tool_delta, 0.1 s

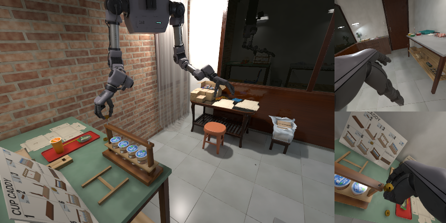R -344 347 749, 0 100 0, -73 0 -69, 22, tips 15 27 124, 22 64 125, 5 64 125, -12 43 55, -28 40 51. L 378 330 1009, 0 87 -49, -89 23 40, 96, tips 15 12 123, 26 -105 124, 5 -106 125, -16 -106 122, -40 -102 103. Base. Camera 1380, -1 40 91, 100 3 0

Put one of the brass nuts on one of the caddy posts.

R518510496500500499485t502518495i499492497m500491497r500500500l500500500 B500500500
